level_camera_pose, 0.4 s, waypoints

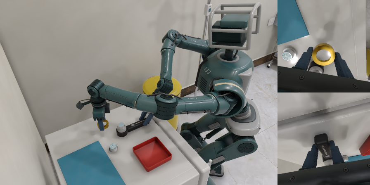R -5 869 863, -51 82 -28, 48 0 -87, 30. L -200 826 810, 0 100 0, -1 0 100, 53. Base. Camera 892, -2 62 78, 100 3 0
R499717466449582472548500413030 L450707452500600500499500600053 B500500500

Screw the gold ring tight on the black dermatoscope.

R499717466449582472548500412016 L459698452500600499447500585042
